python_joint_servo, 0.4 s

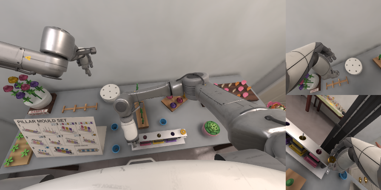R joints 58 18 -88 89 -85 84 71, 303 20 116, 0 -1 -100, -99 -16 0, 22, tips 15 31 134, 26 68 136, 6 70 135, -11 44 64. L joints 104 69 -118 136 44 -64 114, 584 211 382, 0 0 -100, -98 -17 0, 40, tips 14 -23 134, 25 -79 136, 6 -79 135, -11 -43 71. Torso joints 917. Base. Head -6 55. Camera 129 -7 784, 56 -6 -82, -11 -99 0
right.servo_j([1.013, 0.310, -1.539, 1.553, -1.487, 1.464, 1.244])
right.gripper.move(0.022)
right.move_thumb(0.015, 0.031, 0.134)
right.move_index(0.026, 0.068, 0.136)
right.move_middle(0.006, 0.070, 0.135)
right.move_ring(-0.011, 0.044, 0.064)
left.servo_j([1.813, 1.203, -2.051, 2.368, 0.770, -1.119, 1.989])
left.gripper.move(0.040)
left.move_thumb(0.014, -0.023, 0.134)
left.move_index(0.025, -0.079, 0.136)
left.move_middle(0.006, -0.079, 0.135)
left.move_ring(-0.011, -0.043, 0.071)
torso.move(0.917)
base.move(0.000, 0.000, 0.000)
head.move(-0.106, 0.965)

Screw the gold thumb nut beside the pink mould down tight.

right.servo_j([0.837, 0.516, -1.397, 1.741, -1.614, 1.109, 1.869])
right.gripper.move(0.007)
right.move_thumb(0.016, 0.049, 0.129)
right.move_index(0.024, 0.058, 0.132)
right.move_middle(0.006, 0.060, 0.131)
right.move_ring(-0.011, 0.045, 0.061)
left.servo_j([1.812, 1.203, -2.052, 2.365, 0.771, -1.117, 1.987])
